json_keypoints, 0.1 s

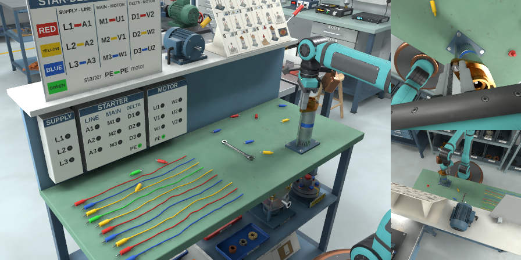R 495 -30 201, 0 0 -100, 79 -62 0, 14. Base. Camera -304 1097 811, 70 -53 -48, -60 -80 2
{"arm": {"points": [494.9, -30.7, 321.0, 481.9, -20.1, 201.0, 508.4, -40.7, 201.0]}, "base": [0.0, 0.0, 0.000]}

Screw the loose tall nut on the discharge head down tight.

{"arm": {"points": [495.2, -31.3, 320.9, 485.1, -22.5, 200.9, 506.1, -39.7, 201.0]}, "base": [0.1, 0.0, 0.000]}
